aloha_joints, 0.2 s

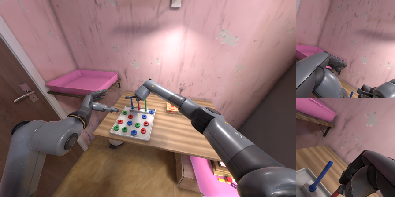R joints 69 27 -52 57 -148 53 -129, 778 -17 138, 27 6 -96, 96 -3 27, 3, tips 17 35 124, 24 52 125, 6 57 125, -13 40 66. L joints 6 29 6 142 -154 63 -106, 520 116 333, 61 -68 -42, -80 -52 -30, 96, tips 17 13 122, 29 -106 124, 6 -107 125, -18 -107 121. Torso joints 631. Camera 137 -12 603, 81 -11 -58, -13 -99 0
[0.112, 0.500, 0.112, 2.482, -2.683, 1.100, -1.855, 1.00, 0.017, 0.013, 0.122, 0.029, -0.106, 0.124, 0.006, -0.107, 0.125, -0.018, -0.107, 0.121, 1.213, 0.475, -0.911, 0.998, -2.583, 0.927, -2.245, 0.03, 0.017, 0.035, 0.124, 0.024, 0.052, 0.125, 0.006, 0.057, 0.125, -0.013, 0.040, 0.066, 0.631]

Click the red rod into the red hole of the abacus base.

[0.112, 0.500, 0.112, 2.482, -2.683, 1.100, -1.855, 1.00, 0.017, 0.013, 0.122, 0.029, -0.106, 0.124, 0.006, -0.107, 0.125, -0.018, -0.107, 0.121, 1.212, 0.476, -0.912, 0.999, -2.584, 0.927, -2.244, 0.00, 0.020, 0.058, 0.114, 0.023, 0.042, 0.120, 0.006, 0.046, 0.119, -0.013, 0.040, 0.064, 0.631]
